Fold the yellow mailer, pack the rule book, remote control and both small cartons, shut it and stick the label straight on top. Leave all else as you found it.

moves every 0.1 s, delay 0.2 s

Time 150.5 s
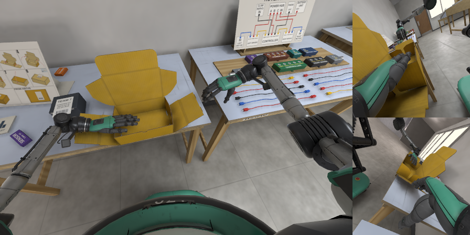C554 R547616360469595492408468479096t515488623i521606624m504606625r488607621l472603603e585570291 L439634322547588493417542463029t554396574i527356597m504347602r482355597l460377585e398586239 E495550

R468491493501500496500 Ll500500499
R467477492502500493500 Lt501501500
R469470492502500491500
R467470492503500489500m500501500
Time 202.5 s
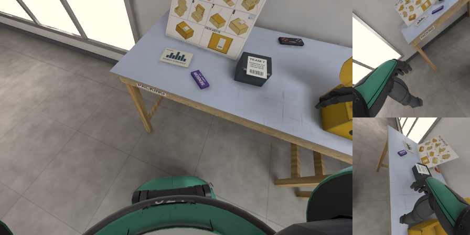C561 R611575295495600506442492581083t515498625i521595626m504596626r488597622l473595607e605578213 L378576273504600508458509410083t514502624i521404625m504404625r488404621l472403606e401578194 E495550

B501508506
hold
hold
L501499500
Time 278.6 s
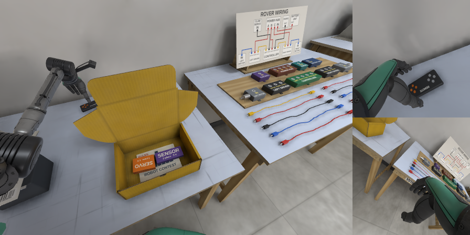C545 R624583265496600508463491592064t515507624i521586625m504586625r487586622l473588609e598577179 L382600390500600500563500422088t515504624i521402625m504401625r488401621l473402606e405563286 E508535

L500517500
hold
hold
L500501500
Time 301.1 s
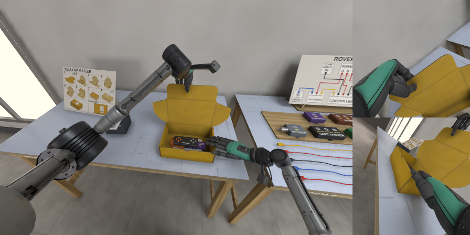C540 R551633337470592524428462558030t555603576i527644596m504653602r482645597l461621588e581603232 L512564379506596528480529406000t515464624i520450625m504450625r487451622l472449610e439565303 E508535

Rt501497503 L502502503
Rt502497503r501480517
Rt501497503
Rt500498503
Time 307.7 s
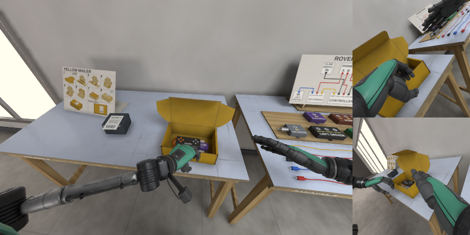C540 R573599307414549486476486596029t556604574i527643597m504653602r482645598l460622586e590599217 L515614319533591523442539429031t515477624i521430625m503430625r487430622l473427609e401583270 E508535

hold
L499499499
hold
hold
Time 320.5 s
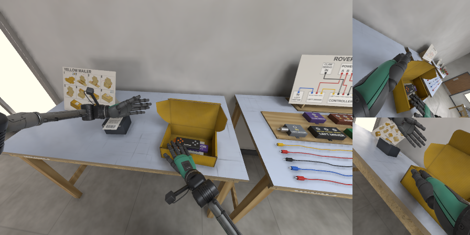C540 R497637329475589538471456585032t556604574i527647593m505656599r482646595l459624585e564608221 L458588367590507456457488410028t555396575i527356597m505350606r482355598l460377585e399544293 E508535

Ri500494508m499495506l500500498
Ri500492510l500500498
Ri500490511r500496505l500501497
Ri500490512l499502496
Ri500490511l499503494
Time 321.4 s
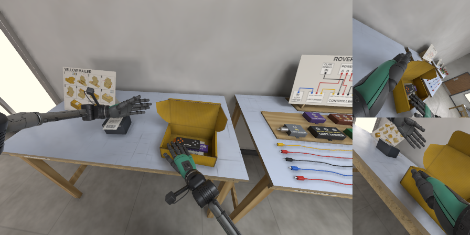C540 R497637329475589539471455584029t556604574i527645595m504652604r482646597l460623586e564608220 L460588367590507456457488410028t555396575i527356597m505350606r482355598l460377585e399544293 E508535

Rm499494507r500498503 L520501460500492500500
Rm499497503r500498502 L526500459500492500500m500497496
Rm499493507 L535500467500492500500
Rm500498501r500497503 L543501476500491500500m499497496
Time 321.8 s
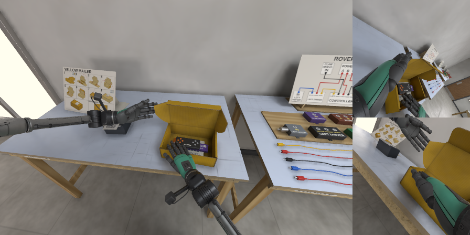C540 R496636329475588539471454584029t556604574i527641599m505654602r482644598l460622587e564608220 L472588356593508463464488408029t555396575i527356597m505349605r482355598l460377585e390541285 E508535

Ri499496504r500499501 L548501489500488499500m499497495r500501500
Rm500500498 L552500500500487499500m499502501r500501501
Ri500497502m500500498 L541501503500490499500m499503502l502499499
Ri501498502m500500498r500500499l500501498 L522502501m499500498
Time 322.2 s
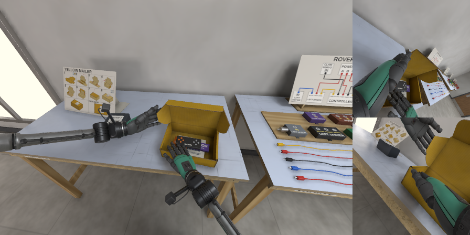C540 R497637329475589539471455584026t556604574i526639602m504652604r483642601l461622587e565608220 L488588346597508478479489403030t555396575i527356596m505346601r482353595l458378586e386544279 E508535

Ri502498502m500499498r500501499 L497501498500503499500m499504502r500501501
Ri502499502m501499498r500502497l499502497 L475500493499509499500i500502502m499500498
Ri503498503 L459500494499512499500m499501498
Ri503497504m501502498r500502498l499503495 L452501498499513500500i500500501m500499498
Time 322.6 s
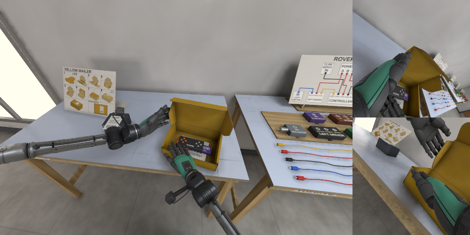C540 R497637329475589538471456585028t556604574i525641599m504654602r483642600l461621588e564608220 L496588346599508487488489401031t555396575i527356596m504345600r483355597l460377585e387551278 E508535

R501515500i503497504m500502500r500500501l499503495 L450502503499513500500m501502503e496483497
R501516500r500500501l499502495 L449502508499513500500m501502503e500488502
Rr500500499l500502495 L462502509499510500500i500499498m500502504
Rr500501499l500501496 L481502506499506500500m500500502
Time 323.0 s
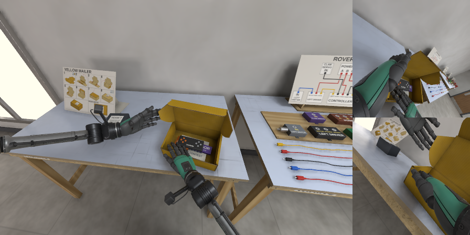C540 R497638328476589538471456585030t556604574i526645595m505654601r482645597l460622587e564608220 L477587344596508472473489404030t555396575i527356597m504346600r483355597l460377585e383541275 E508535

Ri502494507m500499501r500500499l500503495 Lm500499500
Rl500500499 L500501503500501500500i500499498
Ri502493508r500499501l500499501 L500501503
R500517499r500499501l500499502 L487501509500504500500
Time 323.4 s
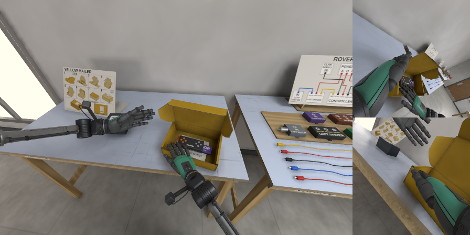C540 R497638329476589538471456585031t556604574i527646594m504654601r482646596l460624581e564608220 L467588345593508463464488407029t555396575i527358599m504347603r483355597l460377585e383540276 E508535

Ri502493508m500500501l500500502 L466502519500511499500
Rr500499501 L463502529499514499500
Ri502493508r500499502l501499502 L476502536499512500500
Ri502493508m500497503 L499502541500507500500
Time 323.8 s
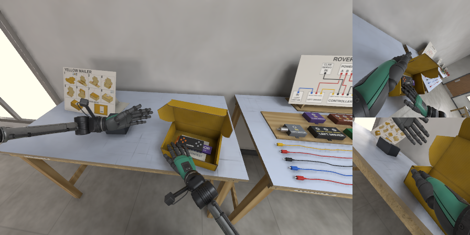C539 R497638329476589539471456585030t556604574i527645595m504654601r482644597l460624583e563608220 L461588349590508457458489410028t555396575i526359600m504347602r483355597l460377585e386540280 E508535

R501517500i502493508m500496504r500500501 L517501546500503500500
Rm500498502r500501499l500501499 L521501537
Rm500500499r500501499 L513501520
Rl499501500
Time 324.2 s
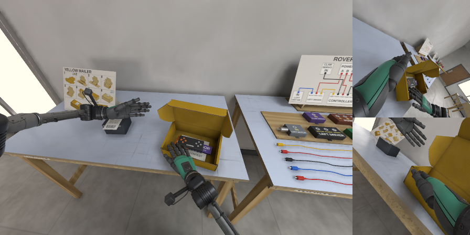C540 R497638328476589539471455585030t556604574i527644596m504652603r482644598l461623584e563608220 L458588364584508447448489416028t555396575i526359600m504347602r483355597l460377585e402546295 E508535

Rm500501499
Rl500498502
Rr500500499l500499501
Ri501492509
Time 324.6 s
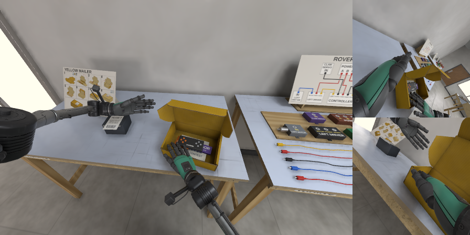C540 R497637329476589539471455585030t556604574i527644596m504653602r482646597l460624583e564608220 L461588368584508447448489416028t555396575i526359600m504347602r483355597l460377585e408548299 E508535

Rl500499500 L500503504
Rr500501498 L500503505
Ri501492508r500501497l501499501
Rr500501497l501499501
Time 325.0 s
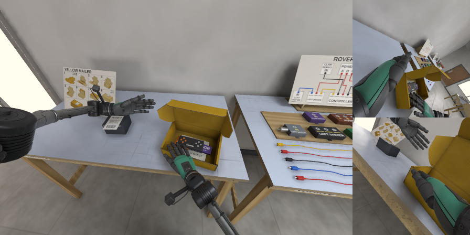C540 R497637329476589539471455585030t556604574i527644596m504653602r483644599l460623585e563608220 L461588368584508447448489415028t555396575i526359600m504347602r483355597l460377585e408549299 E508535

Ri501492508r500502496
Ri501493507r499502495l500499501
Rr499503494l500500501 L509501499
Ri501494506r499504493 L527501493
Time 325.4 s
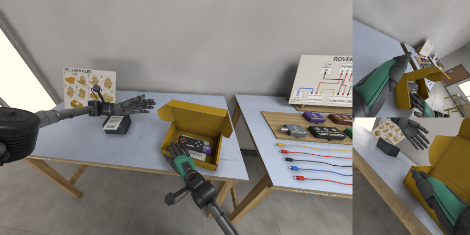C540 R497638329476589539471455585029t556604574i527642599m504653602r483644599l461621587e563608220 L461588369584508447448489416028t555396575i526359600m504347602r483355597l460377585e409549299 E508535

Rr500502495 L534501482499499500500e481484491
Ri501495506r500499502l500502498 L525501468499496500500e466481479
Rr501496507 L517502458500493500500e458485469
Rr501495507l499502497 L519502456500492500500e463490468
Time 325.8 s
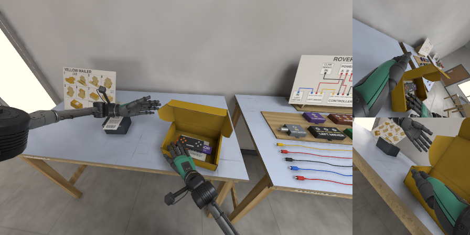C540 R497638328476589539471456585029t556604574i526642598m504653602r482648592l461621587e563608220 L470588365584507447448488415028t555396575i526359600m504347602r483355597l460377585e405546297 E508535

Rr500499502 L528500462500491500500
Rr500500501 L537501471500490500500
Rr500501500 L543501481500489500500
L547501493500487500500i500498497
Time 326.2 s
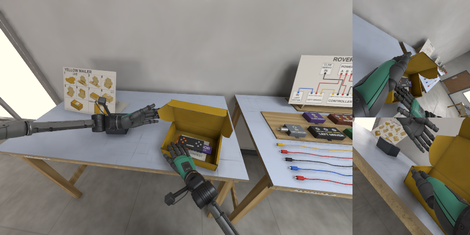C539 R497638329476589539471455585030t556604574i527644596m504653602r482644598l460623584e564608220 L479588348590507457458488410029t555396575i526359600m504347602r483355597l460377585e390541285 E508535

Rl500500501 L541501499499488500500
Rr500499500 L525501501499494500500i501498497m501502502
L501501500500501500500
Rl501498502 L476500498500507499500i500497497m501504505
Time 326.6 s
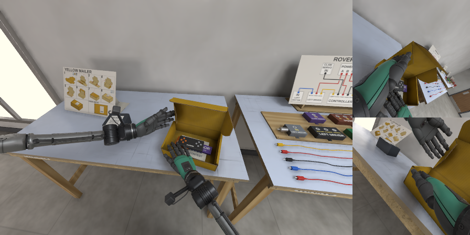C540 R497638329476589539471455585030t556604574i526644597m504653602r482646597l460624584e564608220 L496588343596507474475488404030t555396575i526358599m503343598r483355597l460377585e388546282 E508535

Rl501498503 L459501499500510499500m501504505
Ri501493507l501499501 L452501504500513500500m501505505
Rl500501499 L450502510499514500500i500498498m501503504
Rr500502497l499503496 L450502515499513500500i500499499m500499500
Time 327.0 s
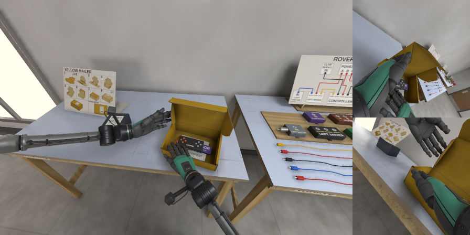C540 R497638329476589539471456585029t556604574i527643597m504653602r482643600l460622587e564608220 L489588341595507470471488405030t555396575i526357597m504346601r483355597l460377585e386543280 E508535

Ri501494507r500502496l499501498 L459502514499511500500i500499499m500498498
Rr500502496l500501498 L478500509
Ri501495506r500502495l500500499 Lm500498497
Rr500503494l501500500 Lm500497497
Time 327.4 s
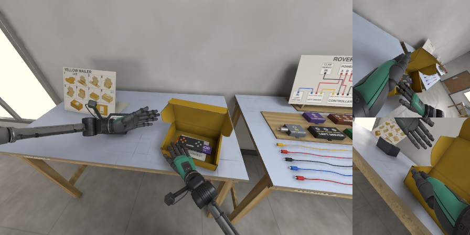C540 R497638329476589539471456585029t556604574i527642598m504653602r483643600l460624584e564608220 L469588345589507454455488411030t555396575i526355596m505347603r483355597l460377585e386541280 E508535

Ri501494507r500503493l500500501
R501517500r500501498l500501500
R502517502i501493508r500500501l500499501e507499509 Lm500499498
R502516503i501493508r500500501l500498502e509499511
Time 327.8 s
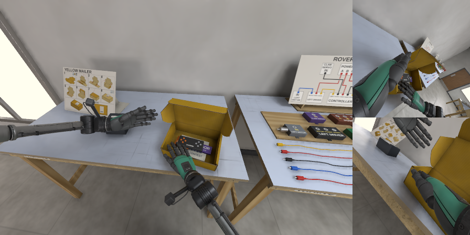C540 R497638329476589539471455585030t556604574i527645596m504653602r482646594l460624584e563608220 L468588345588507453454488412031t555396575i527355595m505346602r483355597l460377585e387541281 E508535

R503516503r500499503 Lm500501500
R502515503i501493508r500498504
R502515503i501492509r500498503l500500499
R502515502r500498502
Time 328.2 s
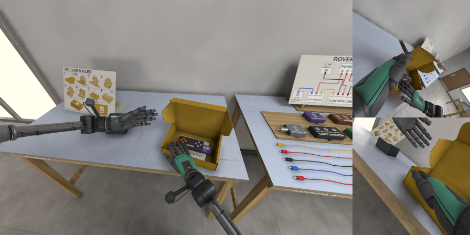C540 R497637330476589539471455585030t556604574i527645595m504653602r482647594l460622586e565608222 L468588345588507453454488412031t555396575i527355595m505346601r483355597l460377585e387541281 E508535

R502515502i501491509
R502514502i501491509l500499501
R502513502i501492509l500500501
R501513501
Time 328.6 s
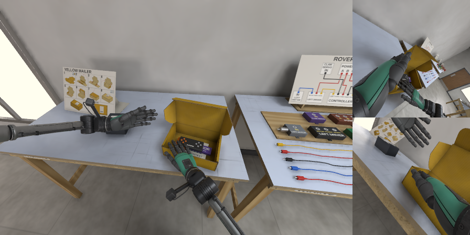C540 R498637331476589538471456585030t556604574i527644597m504653602r483644598l460622585e566608223 L468588345588507453454488412030t555396575i527355595m505347602r483355597l460377585e387541281 E508535

R501512501
R501511501l500501499
R501510501i501492508
R501509501
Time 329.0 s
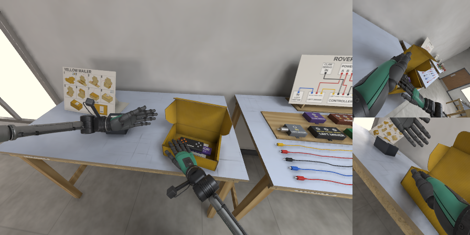C540 R498637332476589537471456585030t556604574i526644597m504653602r483644598l460622586e566608225 L468588345588507453454488412030t555396575i527355595m505347602r483355597l460377585e387541281 E508535

R501507500
R501503499
R500499498i502495505
R499492496
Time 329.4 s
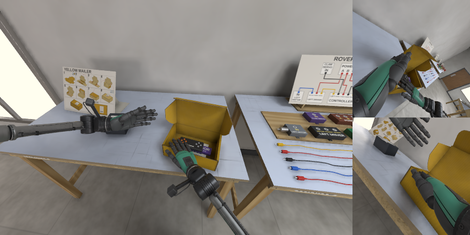C540 R498636332476590537471457586028t556604574i526641599m504653602r483644598l460623585e566607225 L468588345588507453454488412030t555396575i527355595m505347602r483355597l460377585e387541281 E508535

R497481493i501498502
R497477492i500502498
R498485495i499506494
hold
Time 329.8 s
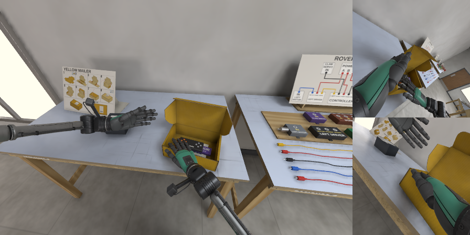C540 R498632330476591534470459586026t556604574i528637604m504653602r483644598l460623585e567607225 L468588345588507453454488412030t555396575i527355595m505347602r483355597l460377585e387541280 E508535

Ri499504496
hold
hold
hold
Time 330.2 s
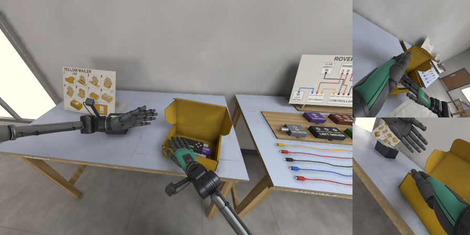C540 R498629329476591534470460586029t556604574i527643598m504653602r483644598l460623585e567607225 L468588345588507453454488412030t555396575i527355595m505347602r483355597l460377585e387541280 E508535

R499499498
hold
hold
hold
R519495490499498501500 L494502502507504503500
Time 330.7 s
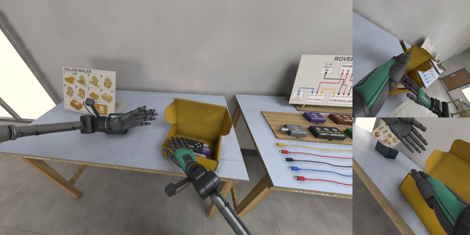C540 R497629329476591534470460586030t556604574i527644597m504653602r483644598l460623585e567607224 L468588345588507453454488412030t555396575i527355595m505347602r483355597l460377585e387541280 E508535

R537489479499496502500 L489504504515508505500
R547485474499495502500 L488504505518509506500e508497510
R547485473499494502500 L488504504518509507500
R546485474498494502500 L487504505518509507500
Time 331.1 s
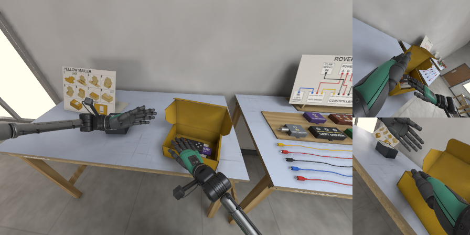C540 R505626325474591533468460586030t556604574i527644597m504653602r483644598l460623585e576605221 L465589346585515449449495414030t555396575i527355595m505347602r483355597l460377585e388541281 E508535

R545486474498494502500 L486505505518510506500
R545485474498494502500 L487505504518510506500
R544486475498494502500 L488504503517509506500
R535488486498492502500 L490503503513507505500
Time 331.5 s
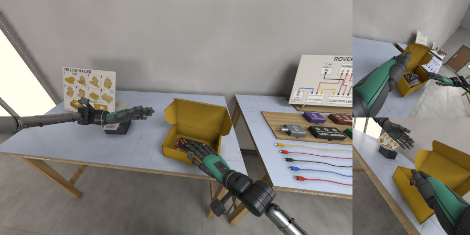C540 R523621314469590530463460584030t556604574i527644597m504653602r483644598l460623585e600592213 L459592348575536445438511422030t555396575i527355595m505347602r483355597l460377585e391540285 E508535

R525490498497491501500 L493502502509505504500
R521492506497491501500 L494502502508504503500
R521492507497491501500 L494502502508504503500
R523493508497491500500 L494502502507504503500
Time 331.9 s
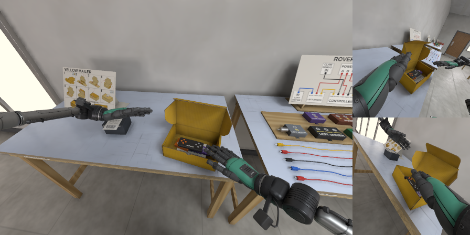C540 R537616308464590524455461580030t556604574i527644597m504653602r483644598l460623585e619569213 L455594349566552446429521433030t555396575i527355595m505347602r483355597l460377585e392540287 E508535

R524492508497491500500 L495501501507504503500
R523491507497491501500 L495501501508504503500
R522490507497490502500 L494502501509504503500
R523490507496489502500 L493502501509505503500
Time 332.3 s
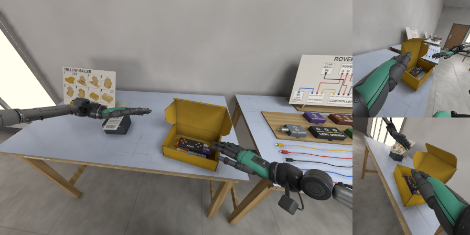C540 R547613311462591515445464575030t556604574i527644597m504653602r483644598l460623585e625554220 L452596349561561449424525439030t555396575i527355595m505347602r483355597l460377585e393539287 E508535

R532488511495485502500 L491503502511506504500
R542485515494481502500 L490504503515508505500
R548482517494479502500 L488505503517509506500
R548482518494479501500 L487505502518510507500
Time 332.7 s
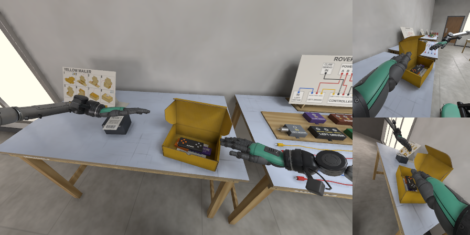C540 R558609314458591504434467567030t556604574i527644597m504653602r483644598l460623585e625556222 L449597350554570454419529449030t555396575i527355595m505347602r483355597l460377585e393539287 E508535

R539486528496486501500 L487505502518509507500
R527491538497494500500 L487505502517509506500
R514496529 L491503501511506504500
R505499513
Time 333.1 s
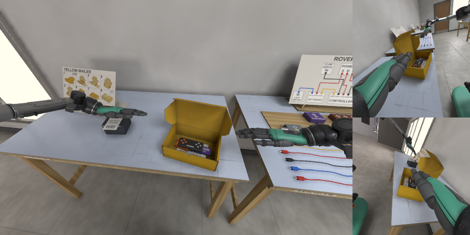C540 R576602322457589487419468549030t556604574i527644597m504653602r483644598l460623585e619566236 L443600352542585468411532468030t555396575i527355595m505347602r483355597l460377585e392537286 E508535

hold
hold
L501500500500500500500
hold
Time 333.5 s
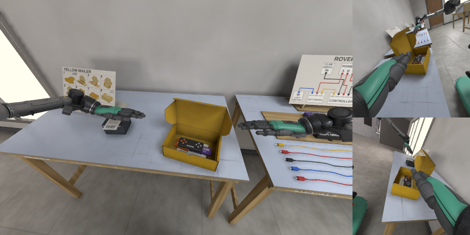C540 R580601329457589485418469548030t556604574i527644597m504653602r483644598l460623585e616567245 L441601352537589474408531476030t555396575i527355595m505347602r483355597l460377585e391537285 E508535

L500500500 B502502497
B509508487
B518516473
B526523461
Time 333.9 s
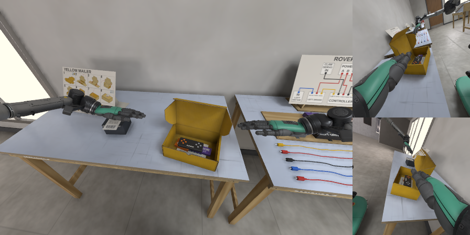C540 R580601329457589485418469548030t556604574i527644597m504653602r483644598l460623585e615567245 L441601353537589474408531476030t555396575i527355595m505347602r483355597l460377585e391537286 E508535

B532527454
B533529452
B530526456
B523520466
